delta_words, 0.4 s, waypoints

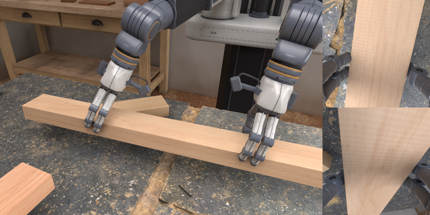R -147 338 521, -43 90 -11, -8 -16 -98, 75, tips 0 -49 145, 12 45 147, -12 41 147. L 185 331 409, -25 96 -14, 20 19 96, 73, tips 0 48 146, 12 -41 147, -12 -43 147. Camera 431, 1 51 86, 100 -2 0

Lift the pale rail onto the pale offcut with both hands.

R left 66 up 15 away 136 tipaway 2 ccw 1 close 15t500525497i500478497m500479496 L left 65 up 14 away 137 tipaway 2 close 14t500474496i500520497m500521497
